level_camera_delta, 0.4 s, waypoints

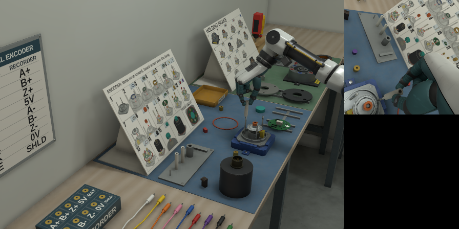R 253 641 1326, 1 100 -2, -98 0 -20, 1, tips 15 34 124, 16 55 125, 7 45 63, -10 42 56, -22 42 51. Base. Camera 797, 0 46 89, 100 0 0

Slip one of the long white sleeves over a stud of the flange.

R501521500500500500499t501507497i501492498m500499500r500500500l501499500
